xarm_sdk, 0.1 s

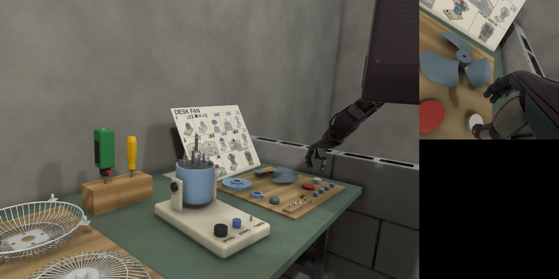R 343 -394 76, -1 0 -100, 92 -40 -1, 43, tips 12 12 104, 20 67 106, 5 67 106, -9 34 55, -18 33 50. Base. Camera -21 635 363, 64 -74 -20, -75 -66 4
arm.set_servo_cartesian([343.4, -394.3, 75.6, -179.7, 0.0, 66.5])
arm.set_gripper_position(451)
arm.move_thumb(12.1, 11.9, 104.0)
arm.move_index(20.1, 67.3, 105.9)
arm.move_middle(4.9, 67.1, 105.6)
arm.move_ring(-8.7, 33.6, 55.4)
arm.move_little(-17.9, 32.8, 50.0)
base.move(0.0, 0.0, 0.0)

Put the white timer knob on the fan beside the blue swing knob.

arm.set_servo_cartesian([339.1, -405.0, 61.2, -179.8, -0.2, 64.7])
arm.set_gripper_position(449)
arm.move_thumb(12.2, 12.0, 104.0)
arm.move_index(20.1, 67.1, 105.9)
arm.move_ring(-8.8, 33.5, 55.4)
arm.move_little(-18.1, 33.2, 50.0)
base.move(-0.2, 0.0, 0.0)
